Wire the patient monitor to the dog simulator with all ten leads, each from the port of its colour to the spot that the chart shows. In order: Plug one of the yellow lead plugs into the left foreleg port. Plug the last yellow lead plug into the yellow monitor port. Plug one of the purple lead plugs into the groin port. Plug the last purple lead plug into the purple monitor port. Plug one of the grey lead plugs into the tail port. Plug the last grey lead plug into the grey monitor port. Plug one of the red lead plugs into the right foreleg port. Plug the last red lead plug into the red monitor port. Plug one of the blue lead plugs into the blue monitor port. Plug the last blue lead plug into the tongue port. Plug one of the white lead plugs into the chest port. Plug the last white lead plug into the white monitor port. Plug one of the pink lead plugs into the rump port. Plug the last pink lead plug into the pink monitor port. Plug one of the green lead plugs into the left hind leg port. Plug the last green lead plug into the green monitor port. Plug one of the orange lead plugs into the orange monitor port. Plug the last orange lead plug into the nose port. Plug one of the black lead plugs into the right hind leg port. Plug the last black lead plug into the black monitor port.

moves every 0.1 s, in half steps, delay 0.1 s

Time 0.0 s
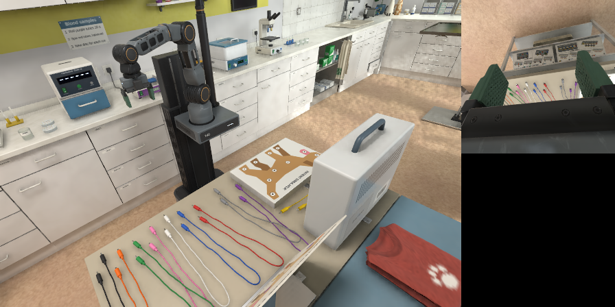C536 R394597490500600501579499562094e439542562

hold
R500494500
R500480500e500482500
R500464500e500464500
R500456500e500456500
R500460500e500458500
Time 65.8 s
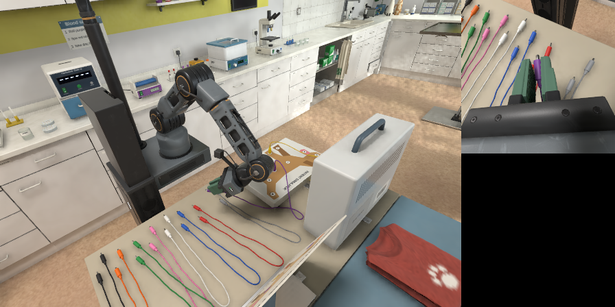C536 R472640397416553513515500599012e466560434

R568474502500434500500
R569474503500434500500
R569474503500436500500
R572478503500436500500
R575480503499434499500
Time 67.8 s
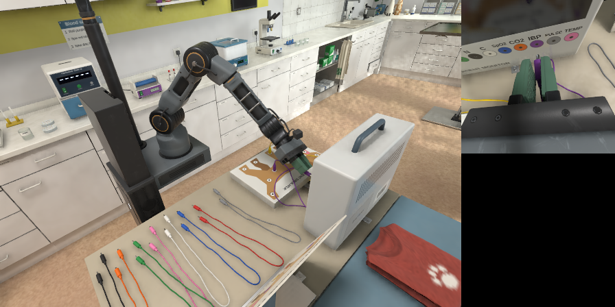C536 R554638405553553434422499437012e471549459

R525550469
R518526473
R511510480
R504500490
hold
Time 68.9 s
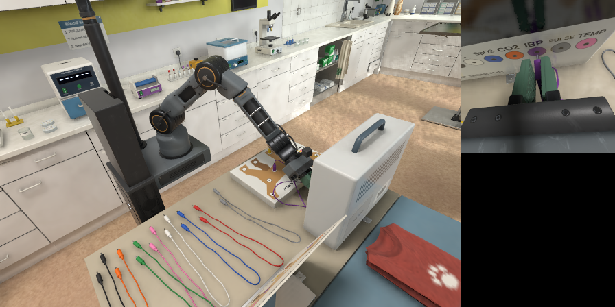C536 R560648397554553435423500436012e479560453

R508500489
hold
hold
hold
R506500491
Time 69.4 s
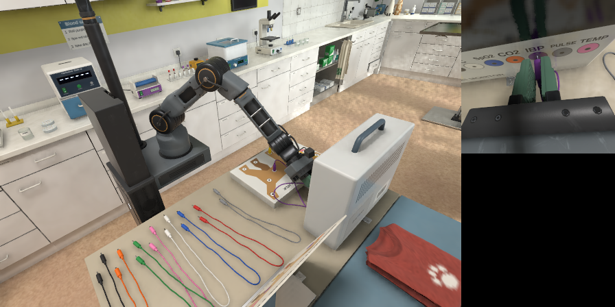C536 R561648396554553435423500436012e479561452

R510500487
R514500483
R515500481
R514500483
hold
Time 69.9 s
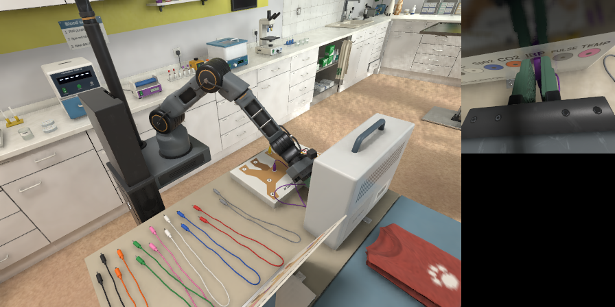C536 R562648395554554436423500436012e480562451

R504498496
R499498501
R497498503
hold
hold
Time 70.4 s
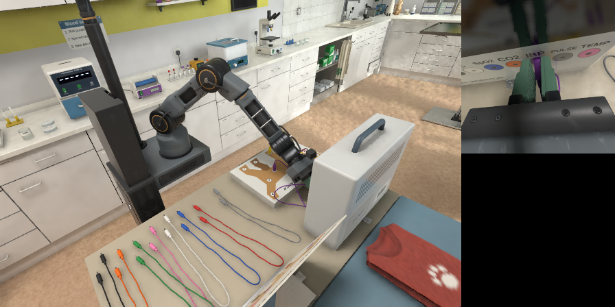C536 R562648395554553435423500436012e480561451

R499498499500500500511
R500498497500500500515
R501498499
R500500497
hold
R499496501
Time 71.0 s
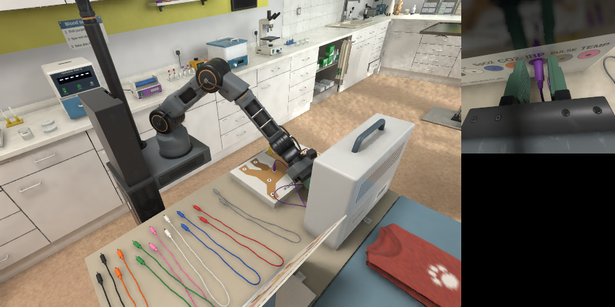C536 R562648394554553435423500436027e480561451

R492474511
R482448521
R472424529500504500500
R464414532500512500534
R451436525500532500500
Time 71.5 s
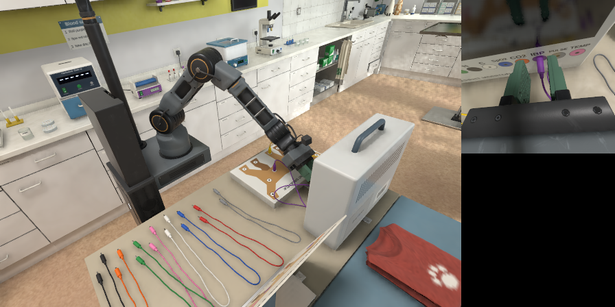C536 R559637398554553435423500437027e474553455

R435468515500554500500
R428492511501566501500
R428500511501568501500
R428504511501568501500
R428504511501568501500
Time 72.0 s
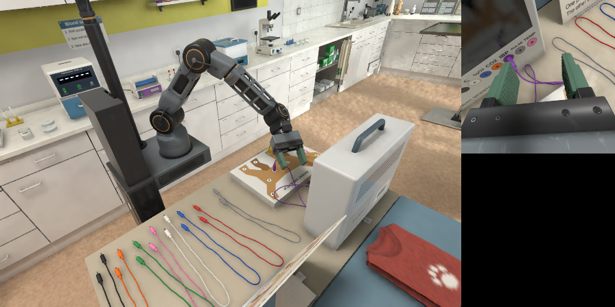C536 R540628403513553416401501485061e469548463

R429504512500570500500
R431504514499568501500
R430504515500568503500
R431504517501568501500
R430504518500570500500
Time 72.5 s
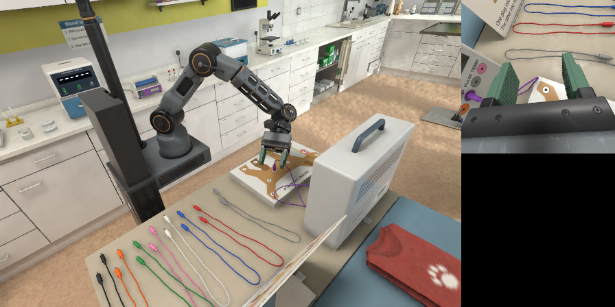C536 R520629407460553425412500547061e474551463

R432502518500568500500
R432502518501568501500
R434504519501568501500
R435504521500570500500
R435504524500570500500
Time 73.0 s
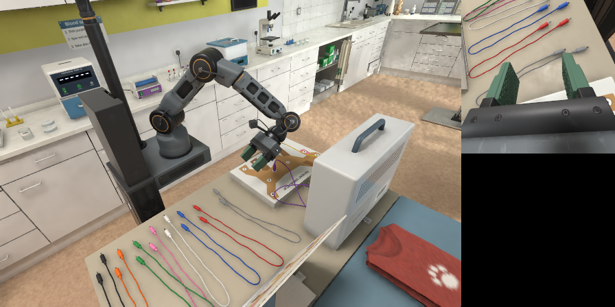C536 R502629412424553463457500590061e475554457

R438508524501568501500
R440512522501568501500
R441520521500568500500
R442526522500568500500
R444534521501568501500
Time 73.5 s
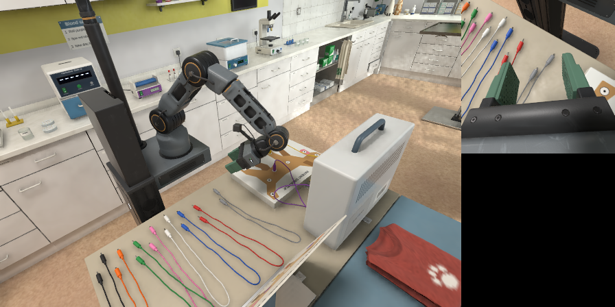C536 R487632418416553511513500599061e471554448

R445542519500568500500
R447550521500566500500
R451556519500562500500
R465564513500548500500
R479566507501530499500
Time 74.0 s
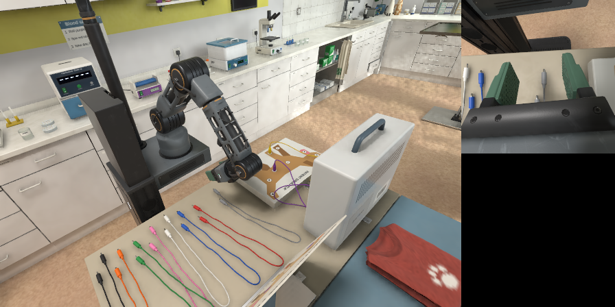C536 R471646424441553561573501569061e463555436

R492542503501514499500
hold
hold
hold
R500510500500494500466
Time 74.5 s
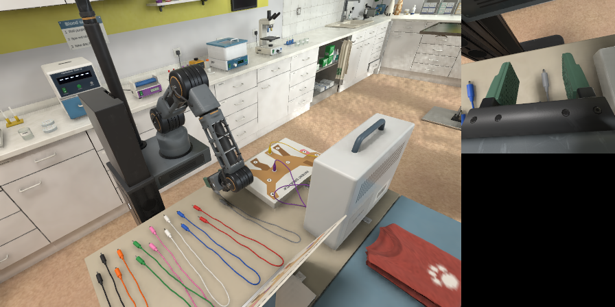C536 R469653425448553567579500561061e462559430

R500522500500490500500
R503536500500484500500
R503548500499480499500
R503548500497484500500
R501542499499490501500
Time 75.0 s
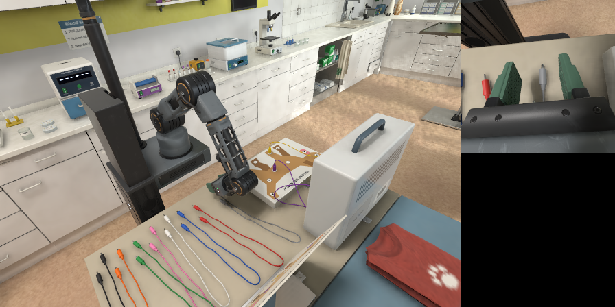C536 R469662425440553560570500571048e466564429

R500536500500494500500
R500532500
R500524500
R500516500500500500474
hold
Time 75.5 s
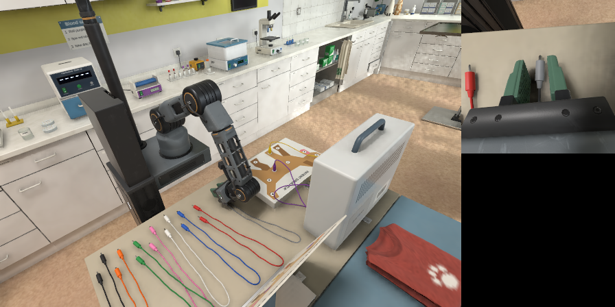C536 R469671425437553557568500574027e470571427

R500506500
hold
hold
hold
hold
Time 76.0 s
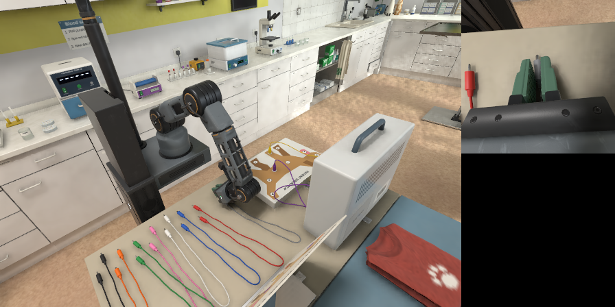C536 R470671425437552558568500574011e471572427

hold
R499488501
R499468501
R500438500
R501418501499498499500
R506410503491494489500
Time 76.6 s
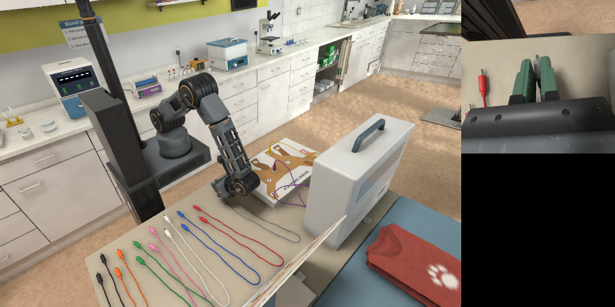C536 R470661425438553557568500574011e468566430

R510408507481492479500
R517420511473486468500
R524434512467482457500
R528440511465480450500
R531442511465480447500
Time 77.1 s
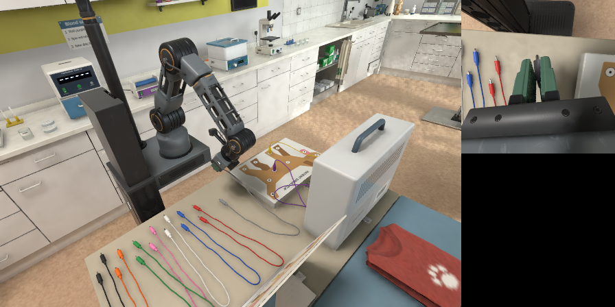C536 R474640427452581534558500582011e454543448

R537446508467480445500
R544450504470478445500
R554456494472476445500
R565466485477474444500
R586480472479472444500
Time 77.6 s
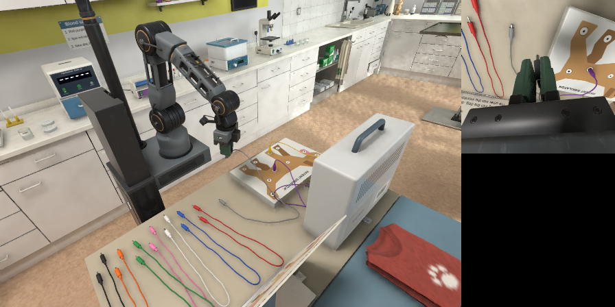C536 R485627428492600503541500591010e432532470

R604494459482470444500
R615508445488468449500
R616522437491470455500
R601550445495474462500
R579576456495480470500
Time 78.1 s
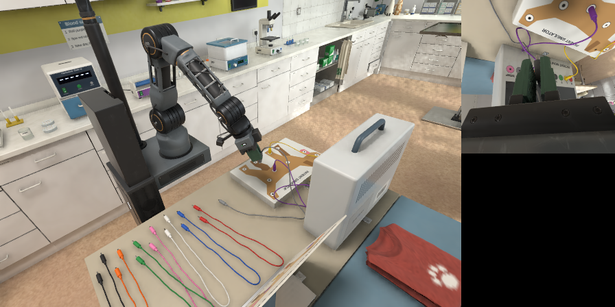C536 R515628415543590495511500599010e438533464

R542594474497490483500
R514604491
R501594499
R500572500
R499550501
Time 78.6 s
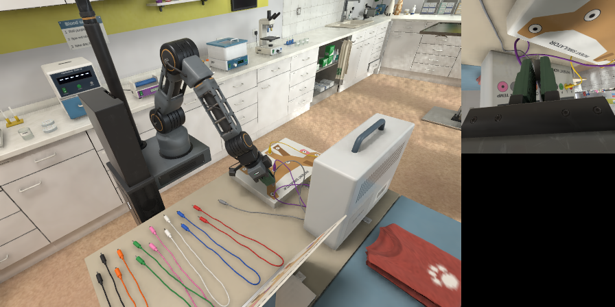C536 R523652410553585497504501600010e455544448

R499530501
R499514501
hold
hold
R499506499
R499512499
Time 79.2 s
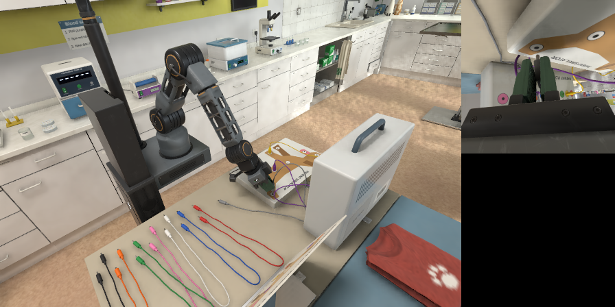C536 R523658410553585497504500600010e459547445

R500512500
R500510500
R500512500
R500512500
R500508500
